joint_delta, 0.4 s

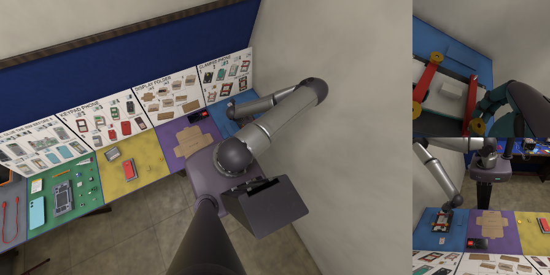R joints 75 82 40 118 52 -79 -18, 292 -280 72, 0 -4 -100, -24 -97 4, 18, tips 14 29 124, 24 62 125, 6 63 125, -10 43 56, -22 42 51. Torso joints 874. Base. Camera -7 130 931, 33 -14 -93, -39 -92 0

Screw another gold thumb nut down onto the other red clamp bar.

R500502498495499502499485t501511497i499495499m500494497r499500500l501499500 B500500500
